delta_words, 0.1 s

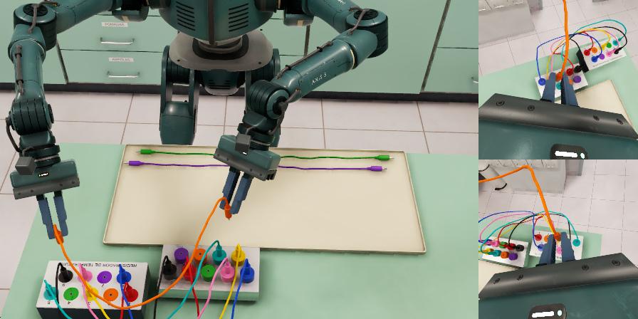R -330 879 633, 18 76 -63, -95 -3 -30, 12. L -17 876 689, -33 77 -55, -83 4 55, 12. Base. Camera 1114, 0 74 68, 100 0 0

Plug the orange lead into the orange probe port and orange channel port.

R right 44 down 24 near 6 cw 6 tipright 2 close 12 L left 36 down 19 away 14 tipnear 1 ccw 5 tipleft 2 close 12 B500500500
